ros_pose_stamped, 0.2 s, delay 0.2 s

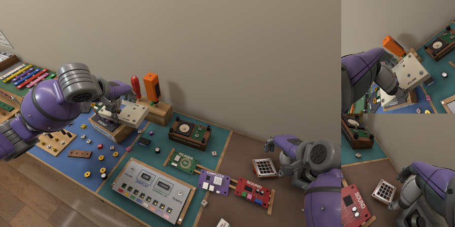R 574 -314 70, 1 0 -100, 87 49 1, 69, tips 15 5 125, 24 88 125, 6 88 126, -10 40 66. L 484 164 187, 1 14 -99, -100 0 -1, 75, tips 14 -3 125, 21 -93 126, 3 -92 125, -13 -91 121. Base. Camera 182 -198 630, 58 36 -74, 45 -89 -7
right_pose: {position: {x: 0.5739, y: -0.3144, z: 0.0696}, orientation: {x: 0.503, y: 0.864, z: 0.001, w: 0.004}}
right_gripper: {position: 0.0689}
right_thumb: {thumb_x: 0.0148, thumb_y: 0.0045, thumb_z: 0.1245}
right_index: {index_x: 0.0240, index_y: 0.0885, index_z: 0.1252}
right_middle: {middle_x: 0.0062, middle_y: 0.0883, middle_z: 0.1257}
right_ring: {ring_x: -0.0098, ring_y: 0.0402, ring_z: 0.0658}
left_pose: {position: {x: 0.4838, y: 0.1641, z: 0.1873}, orientation: {x: -0.705, y: 0.706, z: 0.045, w: 0.054}}
left_gripper: {position: 0.0745}
left_thumb: {thumb_x: 0.0143, thumb_y: -0.0030, thumb_z: 0.1247}
left_index: {index_x: 0.0211, index_y: -0.0927, index_z: 0.1256}
left_middle: {middle_x: 0.0035, middle_y: -0.0924, middle_z: 0.1249}
left_ring: {ring_x: -0.0128, ring_y: -0.0913, ring_z: 0.1215}
base: {forward: 0.0000, left: 0.0000, turn_left: 0.000}

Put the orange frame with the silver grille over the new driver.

right_pose: {position: {x: 0.5681, y: -0.3024, z: 0.0568}, orientation: {x: 0.503, y: 0.864, z: 0.000, w: -0.002}}
right_gripper: {position: 0.0690}
right_thumb: {thumb_x: 0.0150, thumb_y: 0.0050, thumb_z: 0.1245}
right_index: {index_x: 0.0240, index_y: 0.0887, index_z: 0.1252}
right_middle: {middle_x: 0.0062, middle_y: 0.0885, middle_z: 0.1257}
right_ring: {ring_x: -0.0098, ring_y: 0.0402, ring_z: 0.0659}
left_pose: {position: {x: 0.4836, y: 0.1641, z: 0.1875}, orientation: {x: -0.705, y: 0.706, z: 0.045, w: 0.054}}
left_gripper: {position: 0.0599}
left_thumb: {thumb_x: 0.0143, thumb_y: -0.0276, thumb_z: 0.1238}
left_index: {index_x: 0.0209, index_y: -0.0809, index_z: 0.1264}
left_middle: {middle_x: 0.0037, middle_y: -0.0844, middle_z: 0.1243}
left_ring: {ring_x: -0.0126, ring_y: -0.0882, ring_z: 0.1217}
base: {forward: 0.0000, left: 0.0001, turn_left: 0.000}
